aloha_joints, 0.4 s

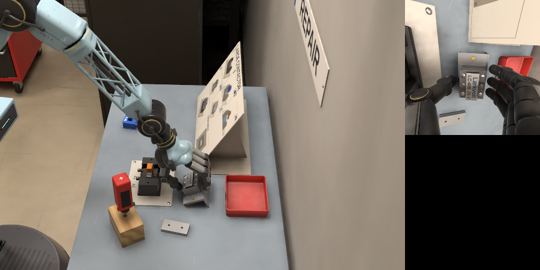R joints -2 38 5 108 -8 11 4, 802 85 52, 39 6 -92, 91 13 40, 67, tips 0 -46 176, 30 44 178, 0 44 178, -30 43 178. Torso joints 514. Base. Camera 998 -977 1186, -11 75 -66, 99 16 1
[-0.039, 0.662, 0.086, 1.879, -0.137, 0.198, 0.077, 0.44, 0.000, -0.046, 0.176, 0.030, 0.044, 0.178, 0.000, 0.044, 0.178, -0.030, 0.043, 0.178, 0.514, 0.000, 0.000, 0.000]

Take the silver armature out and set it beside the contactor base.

[-0.031, 0.543, 0.109, 1.938, -0.121, 0.325, 0.077, 0.25, 0.000, -0.031, 0.176, 0.030, 0.028, 0.178, 0.000, 0.028, 0.178, -0.030, 0.028, 0.178, 0.514, 0.000, 0.000, 0.000]
